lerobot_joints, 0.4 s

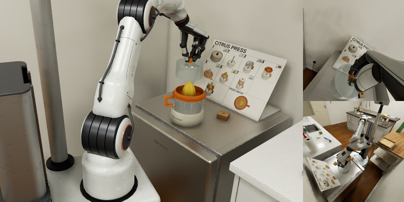R joints -49 32 68 -45 61 34, 609 522 237, 1 1 -100, 98 18 1, 10, tips 22 50 176, 34 80 178, 9 82 178, -14 61 80, -31 59 72. Torso joints 505. Base. Camera -122 -727 706, 35 83 -44, 92 -38 2
{"j1.pos": -48.6, "j2.pos": 31.6, "j3.pos": 67.8, "j4.pos": -44.7, "j5.pos": 61.4, "j6.pos": 33.9, "grip.pos": 8, "thumb_x.pos": 21.7, "thumb_y.pos": 49.6, "thumb_z.pos": 176.3, "index_x.pos": 33.7, "index_y.pos": 80.4, "index_z.pos": 177.9, "middle_x.pos": 9.0, "middle_y.pos": 82.1, "middle_z.pos": 177.8, "ring_x.pos": -14.0, "ring_y.pos": 61.1, "ring_z.pos": 79.6, "little_x.pos": -30.8, "little_y.pos": 58.9, "little_z.pos": 72.4, "t1.pos": 505.0, "forward.pos": 0.0, "left.pos": 0.0, "turn_left.pos": 0.0}

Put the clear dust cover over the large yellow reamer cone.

{"j1.pos": -46.5, "j2.pos": 17.5, "j3.pos": 80.8, "j4.pos": -42.8, "j5.pos": 62.5, "j6.pos": 30.0, "grip.pos": 0, "thumb_x.pos": 23.5, "thumb_y.pos": 68.0, "thumb_z.pos": 170.4, "index_x.pos": 31.8, "index_y.pos": 71.8, "index_z.pos": 174.8, "middle_x.pos": 8.6, "middle_y.pos": 73.6, "middle_z.pos": 173.8, "ring_x.pos": -14.3, "ring_y.pos": 60.9, "ring_z.pos": 79.6, "little_x.pos": -30.3, "little_y.pos": 58.9, "little_z.pos": 72.5, "t1.pos": 505.0, "forward.pos": -0.1, "left.pos": -0.2, "turn_left.pos": 0.0}
